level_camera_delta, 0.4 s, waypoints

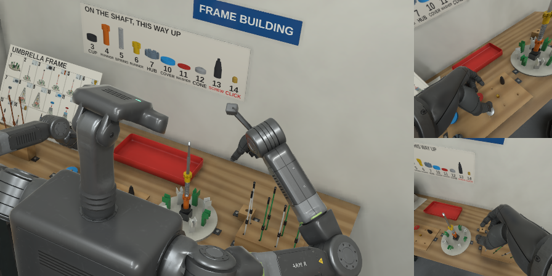R 136 866 1114, -42 87 26, 52 0 86, 11, tips 15 29 125, 16 66 126, 7 44 74, -10 40 66, -21 39 60. L -268 1120 1324, 23 95 -19, -63 0 -78, 29, tips 15 -16 124, 15 -77 126, 6 -44 74, -10 -40 66, -21 -39 60. Base. Camera 1247, 4 59 80, 100 -6 0

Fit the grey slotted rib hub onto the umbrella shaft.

R500500500500500500501t500500500i500500500m500500500r500500500l500500500 L356555538503515503499t500500500i500500500m500500500r500500500l501500499 B500500500
